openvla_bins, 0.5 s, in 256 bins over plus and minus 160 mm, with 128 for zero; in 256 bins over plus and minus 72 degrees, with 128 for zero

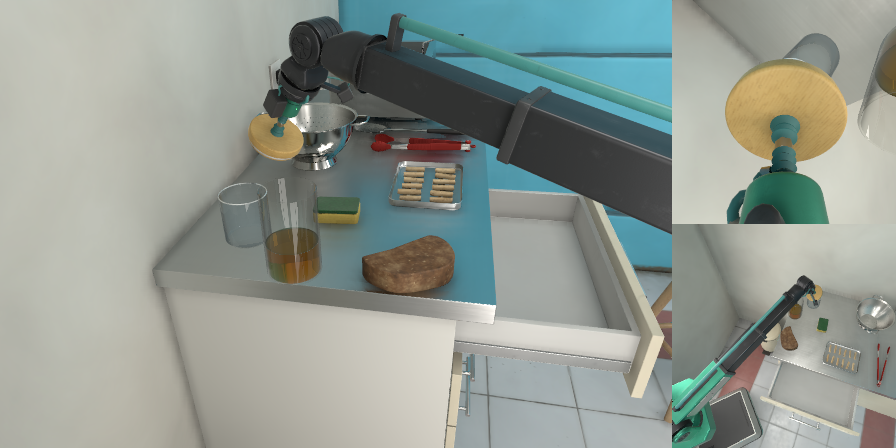R -105 -163 900, -40 57 72, 50 79 -35, 0. Camera 1440, -4 -87 -50

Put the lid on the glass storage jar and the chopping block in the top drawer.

144 178 71 99 143 91 0
